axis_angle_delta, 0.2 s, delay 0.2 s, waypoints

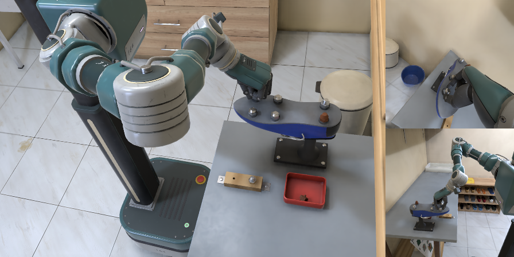R 418 -18 204, 0 1 -100, 99 11 1, 4, tips 14 33 124, 16 60 125, 6 44 70, -10 40 62, -21 39 56. Base. Camera 545 -635 896, -29 55 -78, 95 28 -16

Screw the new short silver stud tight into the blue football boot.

position: 0.1 0.1 0.0; rotation: 0.00 0.00 -1.00 53.6; gripper: 0.0; thumb: 0.2 1.6 -0.5; index: 0.2 -1.3 -0.5; middle: 0.0 0.0 -0.4; ring: 0.0 0.0 -0.4; little: 0.0 0.0 -0.2
base: -0.1 0.0 0.0
